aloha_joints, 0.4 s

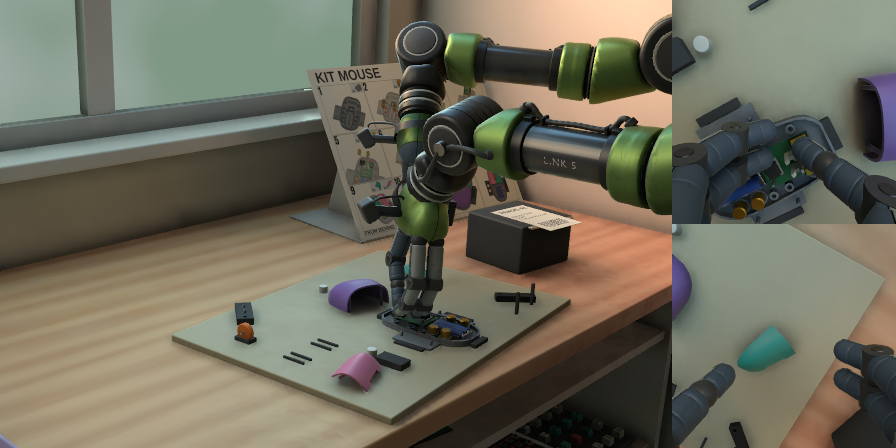R joints -18 21 72 39 -100 81, 531 -1 93, 0 0 -100, 52 -86 0, 71, tips 0 -44 146, 12 43 146, -12 43 147. L joints -8 -16 105 13 -50 147, 432 167 44, 8 12 -99, 84 -55 0, 12, tips 0 14 145, 12 -14 146, -12 -15 147. Torso joints 698. Base. Camera -137 1069 457, 58 -77 -29, -79 -61 3
[-0.148, -0.273, 1.827, 0.226, -0.870, 2.574, 0.09, 0.000, 0.014, 0.145, 0.012, -0.014, 0.146, -0.012, -0.015, 0.147, -0.317, 0.359, 1.248, 0.686, -1.739, 1.416, 0.56, 0.000, -0.044, 0.146, 0.012, 0.043, 0.146, -0.012, 0.043, 0.147, 0.698, 0.000, 0.000, 0.000]

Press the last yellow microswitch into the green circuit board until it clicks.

[-0.146, -0.267, 1.785, 0.232, -0.842, 2.563, 0.11, 0.000, 0.017, 0.146, 0.012, -0.014, 0.147, -0.012, -0.015, 0.147, -0.317, 0.364, 1.241, 0.686, -1.738, 1.415, 0.56, 0.000, -0.044, 0.145, 0.012, 0.044, 0.146, -0.012, 0.044, 0.147, 0.697, 0.000, 0.000, 0.000]
